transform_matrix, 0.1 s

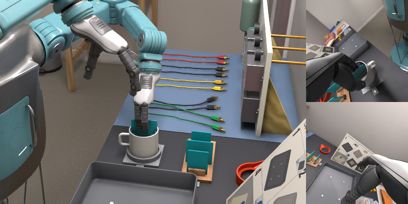R 459 44 363, 0 0 -100, 100 0 0, 96, tips 15 -12 123, 21 106 124, 4 106 125. L 384 298 104, -4 9 -100, -39 92 10, 32, tips 15 -23 125, 21 -71 126, 4 -71 126. Base. Camera 935 -632 788, -42 76 -50, 87 49 0
right matrix: 0.000 1.000 -0.001 0.459 1.000 0.000 0.000 0.044 0.000 -0.001 -1.000 0.363; gripper: 0.096; thumb: 0.015 -0.012 0.123; index: 0.021 0.106 0.124; middle: 0.004 0.106 0.125
left matrix: -0.919 -0.392 -0.038 0.384 -0.393 0.915 0.088 0.298 0.000 0.096 -0.995 0.104; gripper: 0.032; thumb: 0.015 -0.023 0.125; index: 0.021 -0.071 0.126; middle: 0.004 -0.071 0.126
base: 0.000 0.000 0.000

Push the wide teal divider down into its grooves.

right matrix: 0.000 1.000 0.000 0.459 1.000 0.000 0.000 0.044 0.000 0.000 -1.000 0.363
left matrix: -0.919 -0.391 -0.039 0.383 -0.393 0.915 0.092 0.299 0.000 0.100 -0.995 0.090; index: 0.020 -0.070 0.126; middle: 0.005 -0.071 0.126
